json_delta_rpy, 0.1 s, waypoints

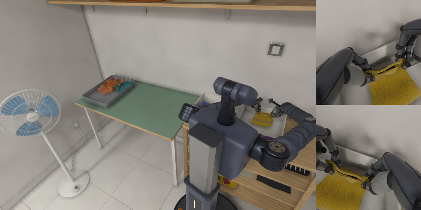R 738 -33 838, 1 33 -95, 99 13 5, 4, tips 13 29 126, 21 49 125, 4 47 126, -12 47 122, -28 49 109. L 722 61 837, 15 -40 -90, -98 -14 -11, 1, tips 14 -34 126, 25 -50 126, 7 -51 127, -10 -43 56, -22 -42 51. Base. Camera -623 -315 1880, 52 61 -60, 71 -70 -9

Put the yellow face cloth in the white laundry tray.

{"right": {"position": {"x": 5.1, "y": -0.3, "z": -5.4}, "grip": 0.00, "thumb": {"thumb_x": 2.5, "thumb_y": 17.5, "thumb_z": -4.9}, "index": {"index_x": -0.9, "index_y": -7.7, "index_z": -3.1}, "middle": {"middle_x": 0.2, "middle_y": -3.1, "middle_z": -1.3}, "ring": {"ring_x": 0.0, "ring_y": 0.8, "ring_z": 0.0}, "little": {"little_x": 0.0, "little_y": 0.9, "little_z": 0.0}}, "left": {"position": {"x": 4.4, "y": 0.1, "z": -6.0}, "rotation": {"roll": 0.1, "pitch": 0.0, "yaw": 0.0}, "grip": 0.00, "thumb": {"thumb_x": 2.1, "thumb_y": -19.0, "thumb_z": -5.2}, "index": {"index_x": -1.8, "index_y": 4.8, "index_z": -1.9}, "middle": {"middle_x": -0.9, "middle_y": 8.2, "middle_z": -3.6}, "ring": {"ring_x": -0.7, "ring_y": 0.0, "ring_z": -0.1}, "little": {"little_x": 0.1, "little_y": 0.2, "little_z": 0.4}}}
